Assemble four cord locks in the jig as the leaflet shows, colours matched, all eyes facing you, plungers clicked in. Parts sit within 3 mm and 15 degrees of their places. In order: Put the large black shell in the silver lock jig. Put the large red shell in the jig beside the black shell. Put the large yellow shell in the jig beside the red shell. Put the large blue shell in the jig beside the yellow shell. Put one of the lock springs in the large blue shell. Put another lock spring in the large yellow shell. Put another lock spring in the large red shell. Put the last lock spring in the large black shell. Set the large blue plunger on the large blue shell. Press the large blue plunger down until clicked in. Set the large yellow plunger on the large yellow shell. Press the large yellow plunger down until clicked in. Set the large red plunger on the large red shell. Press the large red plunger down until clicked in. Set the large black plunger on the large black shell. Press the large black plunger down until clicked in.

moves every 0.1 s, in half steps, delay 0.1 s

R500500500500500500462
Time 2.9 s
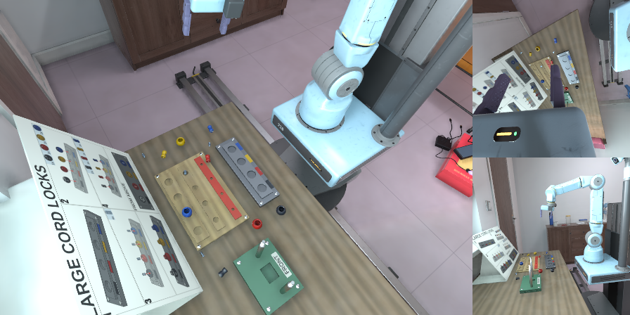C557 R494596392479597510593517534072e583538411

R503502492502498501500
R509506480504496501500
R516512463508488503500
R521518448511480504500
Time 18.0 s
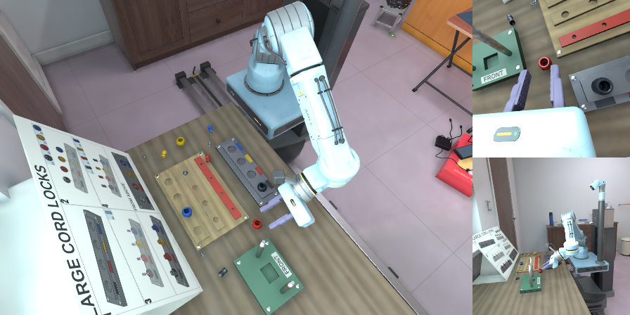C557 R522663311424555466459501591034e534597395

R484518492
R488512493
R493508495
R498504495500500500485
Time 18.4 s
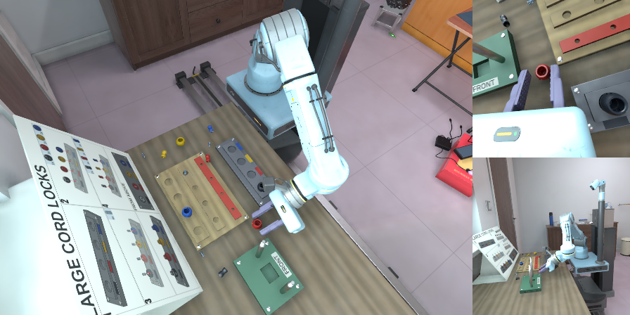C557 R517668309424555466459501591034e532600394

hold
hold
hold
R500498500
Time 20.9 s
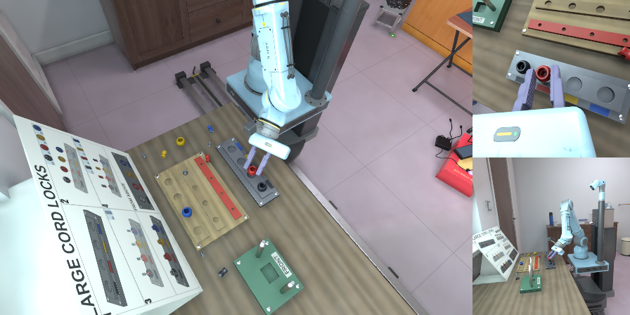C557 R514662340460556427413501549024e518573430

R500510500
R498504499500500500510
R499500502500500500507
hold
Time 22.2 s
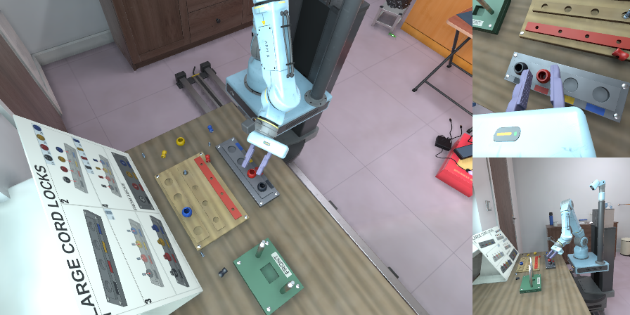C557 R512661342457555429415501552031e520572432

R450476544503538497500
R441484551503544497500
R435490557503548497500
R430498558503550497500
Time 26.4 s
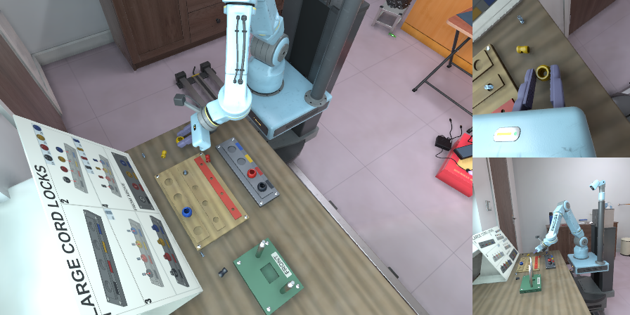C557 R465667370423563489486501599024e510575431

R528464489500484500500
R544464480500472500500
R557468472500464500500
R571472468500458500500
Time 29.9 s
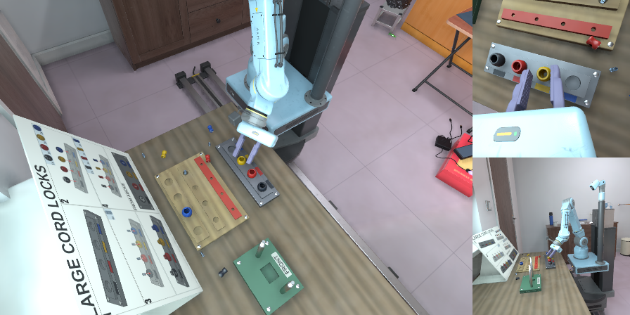C557 R506662351461563433414501551031e520569440

R451462448495502502500
R436472430493502502500
R421488418492504504500
R422500416492504505500
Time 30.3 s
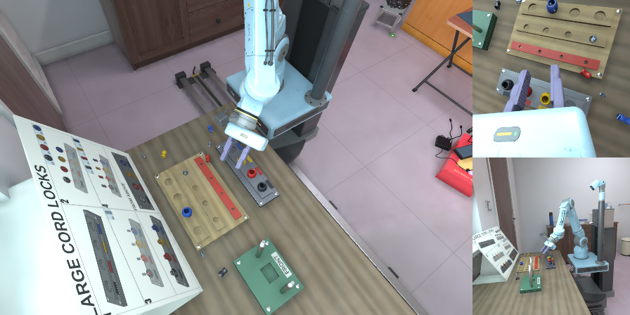C557 R496655341459560432415502552034e517570438

R431512420492502504500e445542442
R441520429495502502500e450544445
R460520451
R477520468497500501500
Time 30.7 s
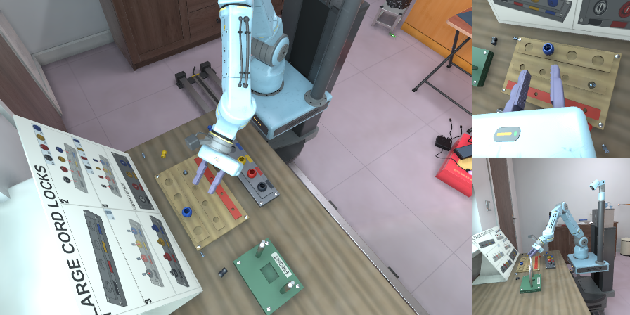C557 R481656324456556430416502554034e506579426

R492510486
hold
R500500500
hold
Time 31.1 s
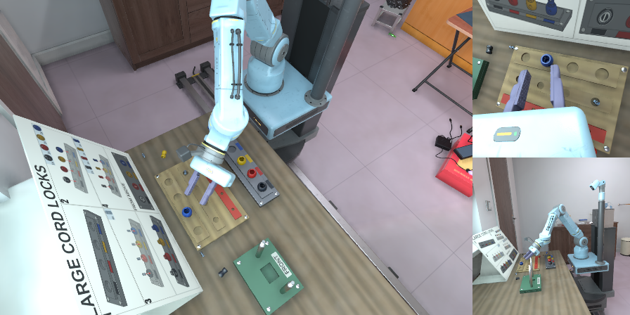C557 R477659320455555430416502554034e503582423

hold
hold
R491514488
R481526476501500503500
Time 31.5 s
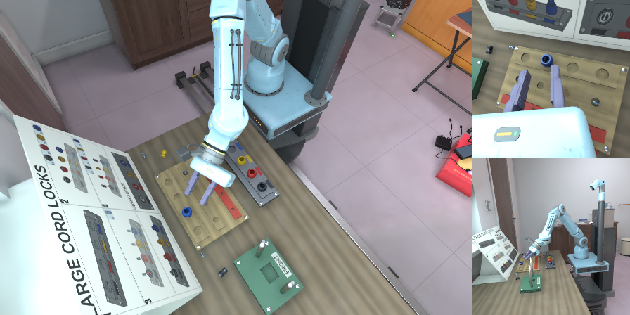C557 R477659320455555429416502554034e503582422

R479528475
R488520481
R490518486
R494514487
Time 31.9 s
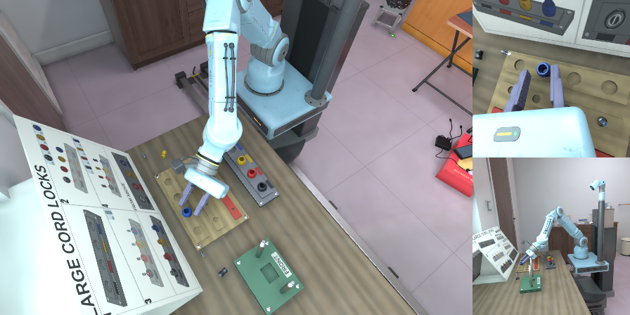C557 R474664316455555430416500554034e500587417

R496508492
R499504496500500500485
R501500498
hold
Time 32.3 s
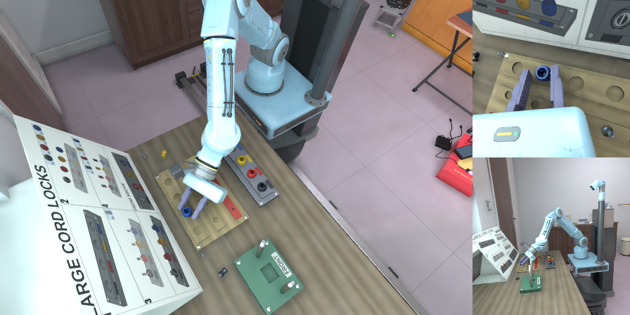C557 R473667314455555430416500554027e499589415

hold
R502498501
R502486501
R502472505500502500490
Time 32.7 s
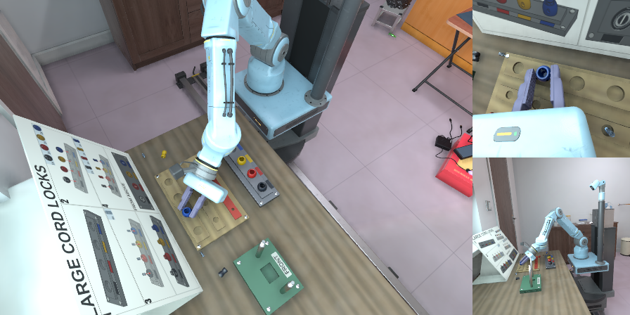C557 R473666314455555430416500554024e499589415

R508466518500508500500
R520466533500516500500
R531466554500526500500
R538470571500536500500
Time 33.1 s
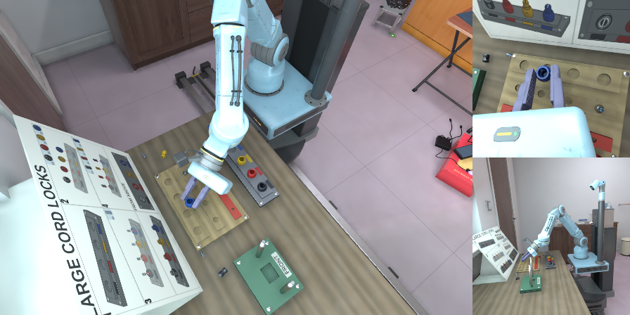C557 R475660317451555432419501559024e504584419

R545478580500540500500
R551486587502544501500
R551492589502544501500
R550496591501544498500
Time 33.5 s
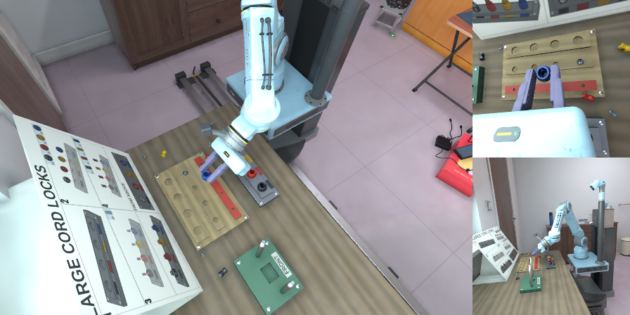C557 R486654336432555451442501582024e517576425

R550502591501544498500
R551508587502544501500
R547518577502540501500
R535522562500532500500
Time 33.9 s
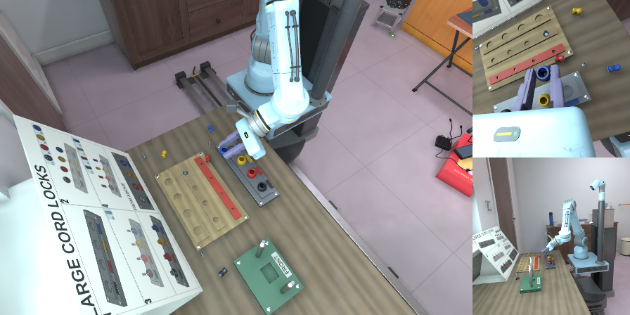C557 R496655352422555472467501594024e526573428

R525528543500522500500
R515528524500512500500
R505520508e493508485
R501506503
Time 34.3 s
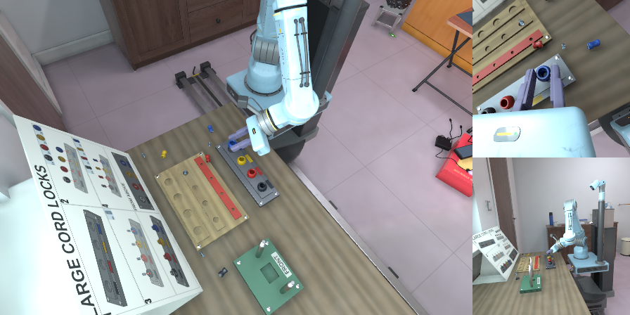C557 R502660362418555486483501599024e529574426

hold
hold
R500510500
R498520499
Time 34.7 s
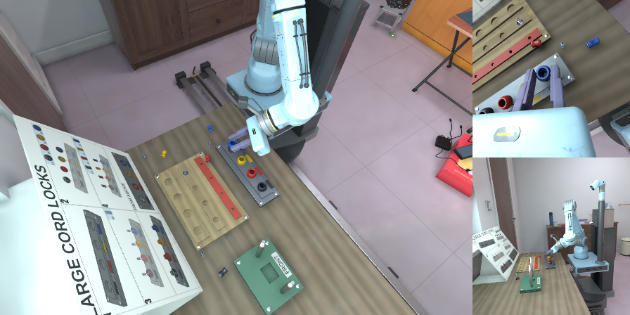C557 R502661362418555486483501599024e528574425

R498524499
R500520500
hold
R500504500500502500510
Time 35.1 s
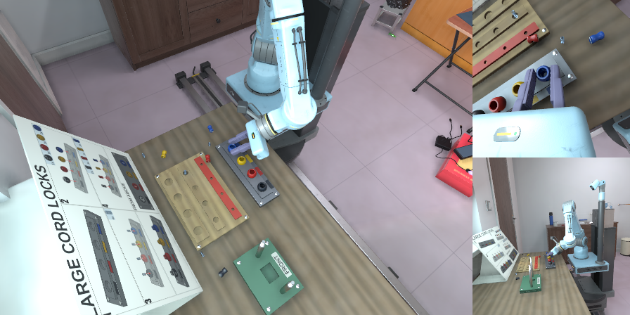C557 R502665362418555486484501599024e527576422

R500502500500500500507
hold
R501500498500500500500
hold
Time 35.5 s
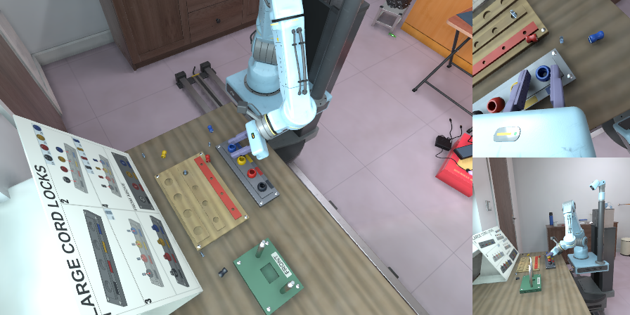C557 R502665363418555486484501599034e527576422

R500500500
R499496502
R499484502
R495472502
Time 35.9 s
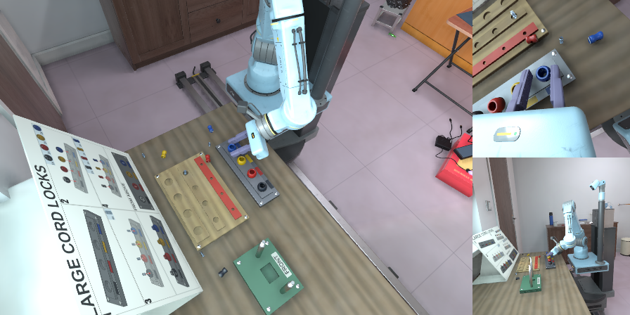C557 R502665363418555486484501599031e527576422

R481466499
R461466496500498500483
R434472493500496500500
R411480493500494500500
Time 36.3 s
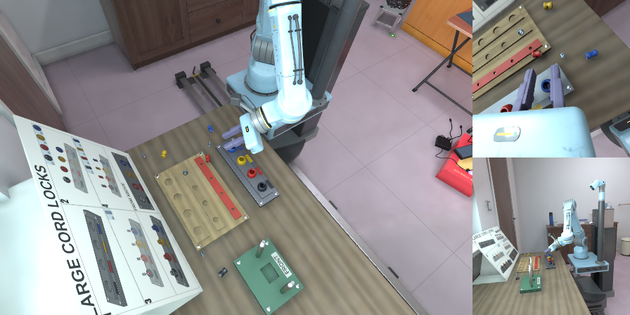C557 R496658362418555485483501599019e527573428

R395492491500494500500
R387500489500492500500
R384510485500492500500
R383514487500494500500
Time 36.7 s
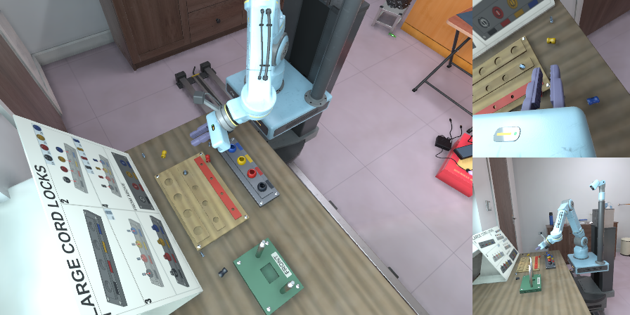C557 R473656361419555481478501598014e520573431

R400520487500494500500
R417522489
R440522489
R462518493498498499500
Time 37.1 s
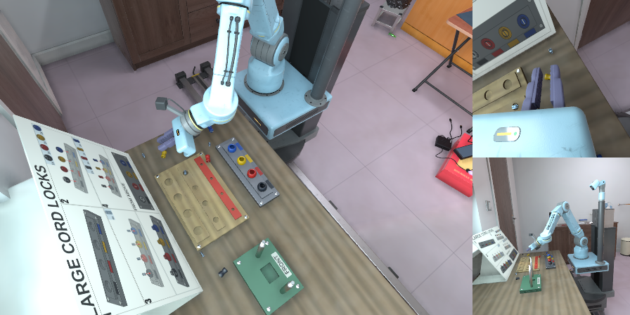C557 R452661359419555479475500597014e510576429

R482510496
hold
hold
hold
R482512496
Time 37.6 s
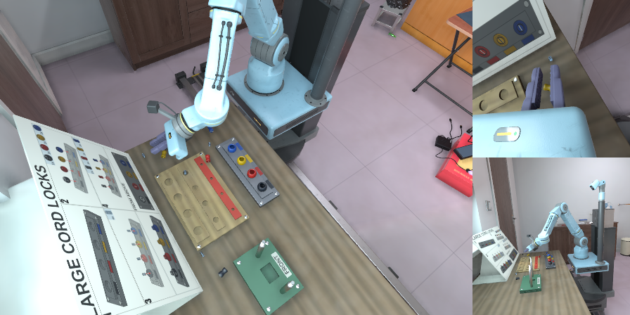C557 R449663358420555478474501597014e507578427

R467524492e471520485
R465526491e469520485
R477516494
R485512495
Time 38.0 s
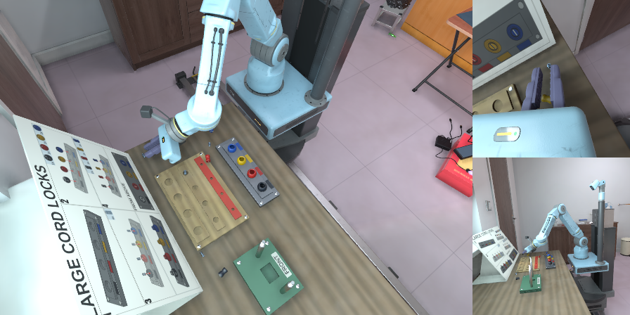C557 R443666357420555478475501597014e502581425

R489510496
R492504497
R497502497500500500492
hold
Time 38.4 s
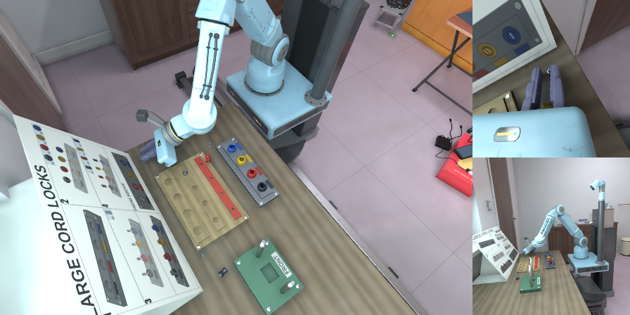C557 R441668356420555478474501597014e500583423

hold
R500500500502500501497
R500498500
R502486501
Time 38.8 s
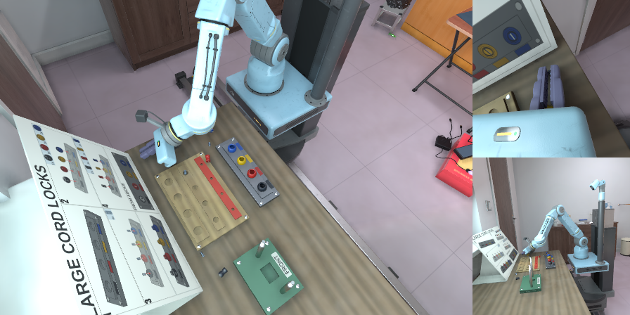C557 R441668356420555478474501597005e500583423

R506474502
R521466501498496499500
R540464502500492500500
R564462506500490500500
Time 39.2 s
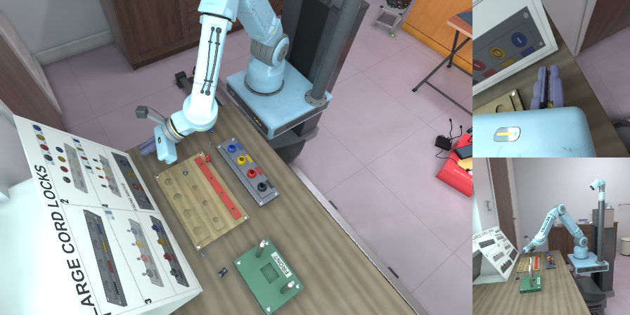C557 R443664356420555477473501596005e503580426

R587464506500488500500
R604470508500484500500
R609476510500484500500
R614482510500484500500
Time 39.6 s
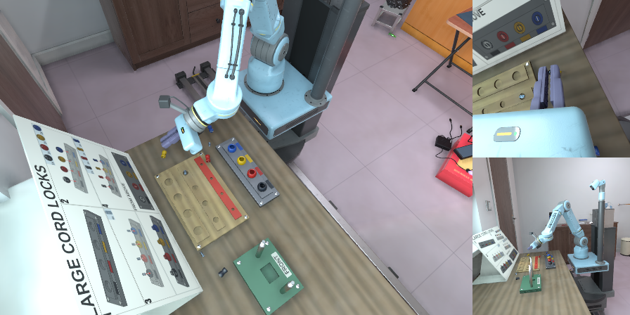C557 R460656357422555470464501593005e513573433

R614488510500484500500
R614496510500482500500
R612502509500482500500
R595512507501486498500
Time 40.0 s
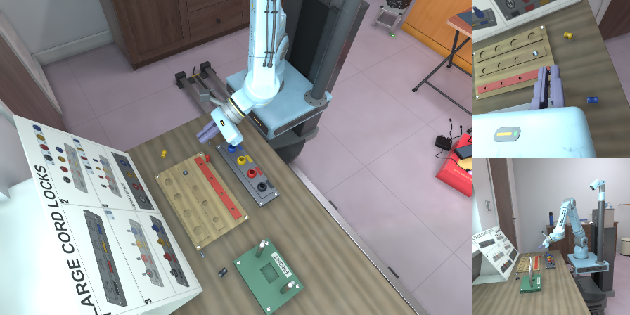C557 R485653359427555460453501588005e523569439

R573520505501490498500
R548524503500492500500
R525524501500496500500
R508516501
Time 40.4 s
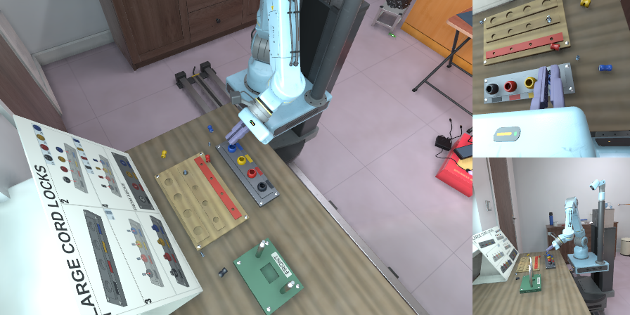C557 R502657359431555453445501583005e528568438

hold
hold
hold
R498506499
R497514501
